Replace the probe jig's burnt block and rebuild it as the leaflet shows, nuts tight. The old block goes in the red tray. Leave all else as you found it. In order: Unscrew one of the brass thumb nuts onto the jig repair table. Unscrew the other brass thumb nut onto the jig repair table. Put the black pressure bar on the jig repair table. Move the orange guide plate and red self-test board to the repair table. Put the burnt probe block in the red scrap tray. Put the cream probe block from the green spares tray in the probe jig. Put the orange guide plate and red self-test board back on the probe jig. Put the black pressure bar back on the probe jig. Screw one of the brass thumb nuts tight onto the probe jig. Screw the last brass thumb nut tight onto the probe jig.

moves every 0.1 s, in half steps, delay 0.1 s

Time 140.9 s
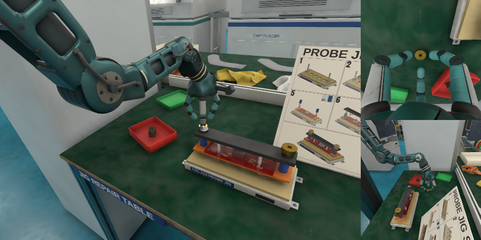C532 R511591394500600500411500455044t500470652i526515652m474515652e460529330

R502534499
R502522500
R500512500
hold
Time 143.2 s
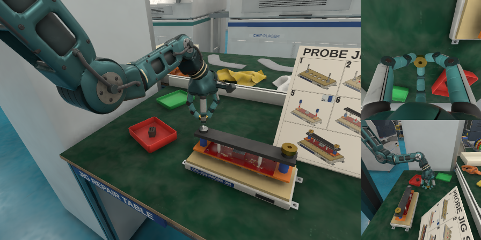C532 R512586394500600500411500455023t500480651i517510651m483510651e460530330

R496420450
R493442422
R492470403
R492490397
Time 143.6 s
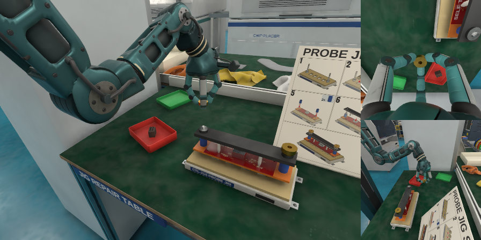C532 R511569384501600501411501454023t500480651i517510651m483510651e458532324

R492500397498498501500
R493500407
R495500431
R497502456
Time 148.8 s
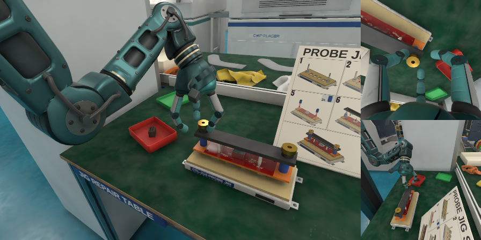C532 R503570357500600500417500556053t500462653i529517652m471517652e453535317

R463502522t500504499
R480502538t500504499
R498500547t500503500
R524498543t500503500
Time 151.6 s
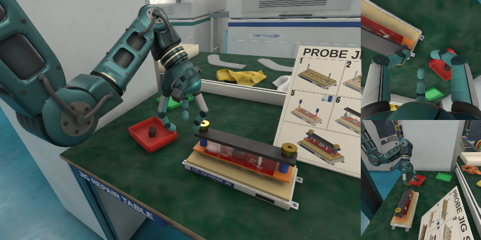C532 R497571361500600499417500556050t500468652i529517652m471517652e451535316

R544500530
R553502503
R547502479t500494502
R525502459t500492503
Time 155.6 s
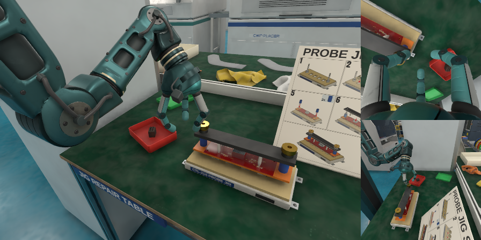C532 R496571361500600499417500556050t500467652i529517652m471517652e451535316

R544500528
R551502503t500496501
R547502479t500493502
R530502456t500491503
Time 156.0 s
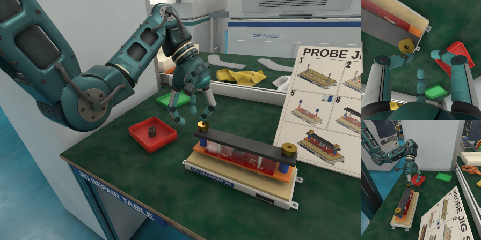C532 R504571366500600500417500556046t500473650i529517652m471517652e455533322

R514502444t500490503
R508500453
R512498476500494498500t500499500
R510500494500460500500t500502499
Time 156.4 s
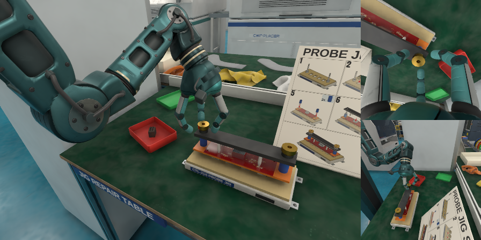C532 R508571357500600500417500555053t500463653i529517652m471517652e455534318

R506502500500424500500t500503499
R502502499500406500500
R500500498500402500500t500502500
R499498498500402498500
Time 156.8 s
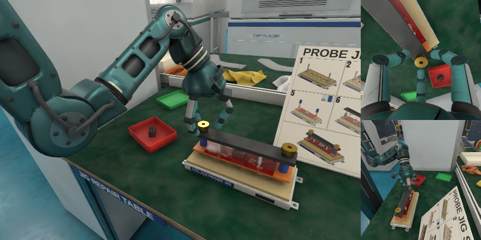C532 R509572357499600500400499504051t500466653i529517652m471517652e451536312

R500498500502410499500
R502500500502444499500
R502502500500478498500
R500500500
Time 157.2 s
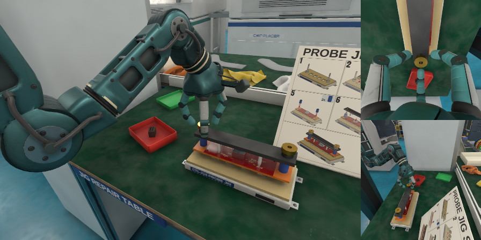C532 R509571357500600500412500453050t500467653i529517652m471517652e448537307

hold
hold
hold
Rt500506500i495497500m504498500
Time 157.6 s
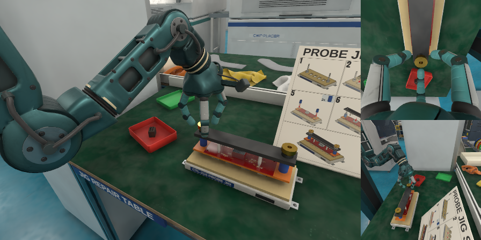C532 R509571357501600500412501453050t500467653i529517652m471517652e448537306

Rt500512500i490494500m509495500
Rt500512500i490494500m510494500
Ri490494500m510494500
Rt500506500i495497500m504498500
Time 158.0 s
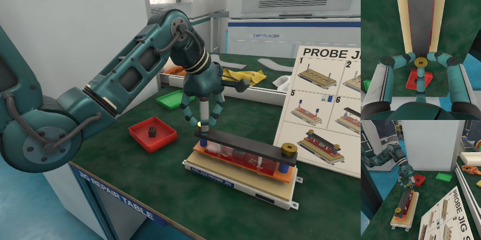C532 R509571357500600500412500453029t500478653i520512653m479512652e448537306

Rt500501500i499500500m504498500
Rt500510495i488493493m511493494
Rt500526485i468482477m531482478
R500500500500516500500t500533478i460477466m539478467
R498500500500546500500t500528483i466480474m533481474
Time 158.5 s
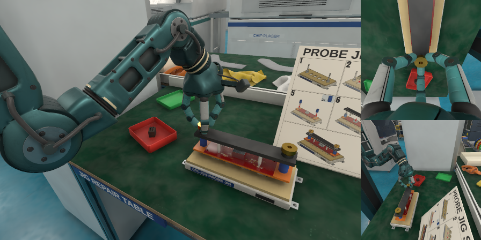C532 R509571357500600500412500453023t500481652i517510652m483510652e448537306

R498498501500566500500t500528483i466480473m535480472
R498498501500572500500t500532479i462478467m539477466
R498498501500574500500t500536475i458476460m543475459
R500498502500576500500t500539470i456475453m545474452
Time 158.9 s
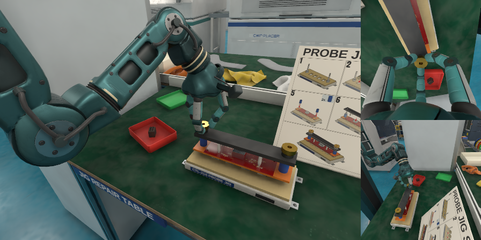C532 R509572357500600500400500492021t500482651i516509651m483510652e450536309

R500498502500574500500t500538471i456475454m545474453
R500498502500574500500i456475455
R499496504500558500500t500538471i456475454m546473452
R499496504500530500500t500539469i455474451m547473449
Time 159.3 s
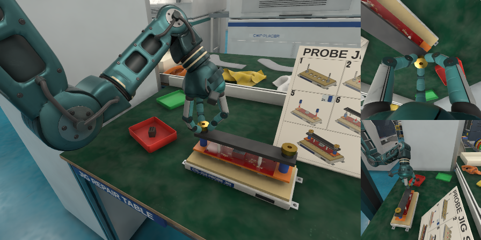C532 R509572356500600500410500545021t500483651i516509651m482510652e454535315

Rm547473448
hold
Ri454474450
Rt500522487i471484480m530483479
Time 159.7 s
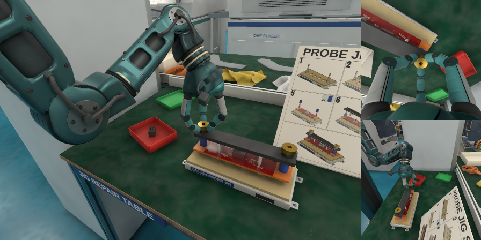C532 R509572356500600500417500556021t500483651i516509651m482510652e455534317

Rt500501500i499500500m501500500
Rt500499500i501500500m499500500
Rt500499500i501500500
Rt500499499i500500499m499501499
Rt500499499i501500499m498501500
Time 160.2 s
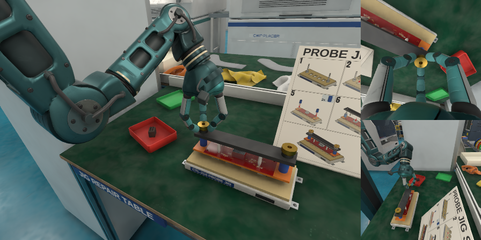C532 R509571357500600500417500556027t500479652i519511652m481511652e455534317

Rt500494499i505503499m495503500
Rt500493501i506504500
Rt500494501
Ri502501501
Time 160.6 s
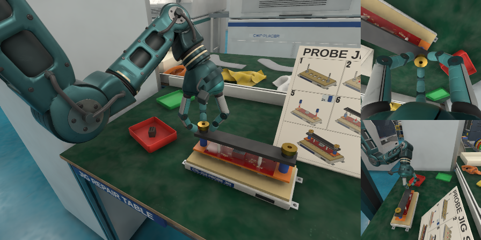C532 R509571357500600500417500556038t500473652i523514652m477514652e455534318

hold
hold
R500500500500478500500
R500502500500440500500
R499502498500414502500
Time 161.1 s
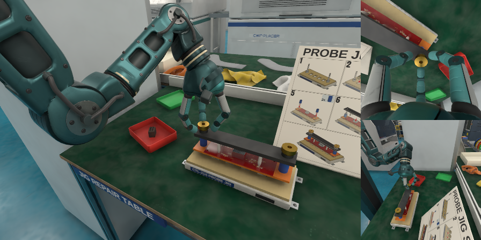C532 R509571357500600500411500546040t500471652i524514652m476514652e455535317

R499500498500404500500
R500498498500402498500
R500500500500402498500
R502500500500424498500
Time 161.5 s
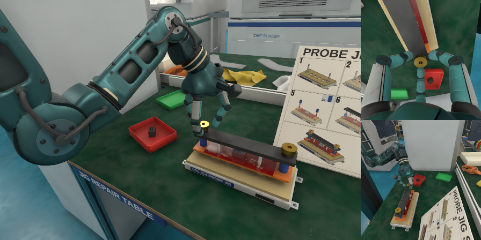C532 R509571357500600500403500477040t500471652i524514652m476514652e450536309

R502500500500462498500
hold
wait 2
Rt500505500i495497500m504498500
Rt500511500i491495500m509495500
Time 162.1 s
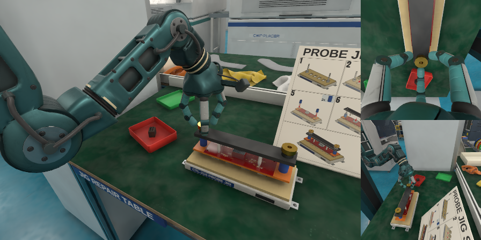C532 R509571357501600500412501453040t500471652i524514652m476514652e448537306

Rt500505498i493496497m506496498
Rt500520491i475485485m525486486
Rt500507497i490494496m509495496
R500498500t500524488i471483481m529483481
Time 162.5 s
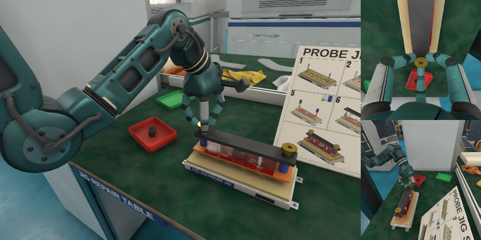C532 R509572357501600500412500453024t500480651i517510651m482510651e448537306

Rt500537474i456475457m543475458
Rt500542467i453473446m547473448
R500498498500516502500i453473447m546474449
R499498498500546502500t500540469m545474450
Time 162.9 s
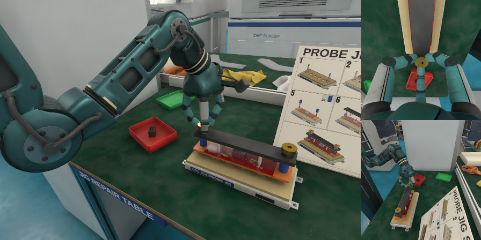C532 R509572357501600500411500454021t500482650i517510651m484509650e448537306

R499498498500566500500
R499498498500574500500
R499498498500576500500
R497498497500576500500
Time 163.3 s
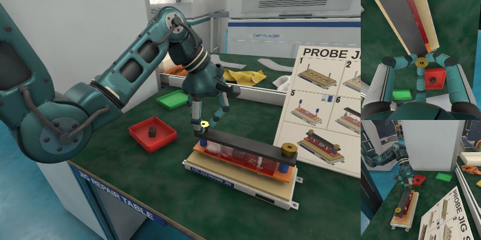C532 R509572357500600500400500498021t500482650i517510651m484509650e450536310

R496498499500576500500
R499498506500578498500t500538470i455474450m548473449
R500496508500562500500
R500496508500532500500t500537471i457475451m549472448
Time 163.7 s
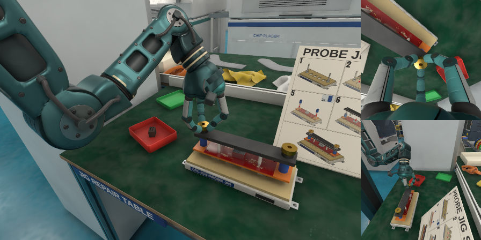C532 R509572356500600500413500549020t500484650i513508650m480511651e454535315

hold
hold
Rt500530480i463480467m542476465
Rt500511495i485492492m517490492
Rt500499500i500500501m500500501
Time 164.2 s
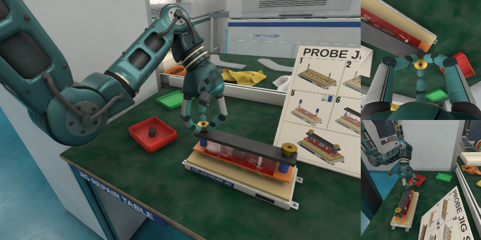C532 R509572356500600500416500554020t500484650i514508650m480512651e455535317

R502498509t500499500i501500500m499500500
Rt500499499i500500499m499501500
Rt500499499i500500498m498501499
Rt500495500i504502499m495503500
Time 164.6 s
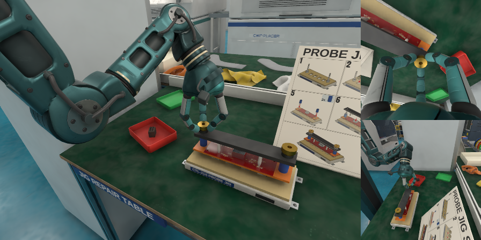C532 R509571356500600500417500555027t500480651i518510652m479512652e455534317

Rt500486501i512507499m490506500
Rt500479502i519511500m486508501
Rt500482502i517510501m487507501
Rt500490501i510506501m493504500
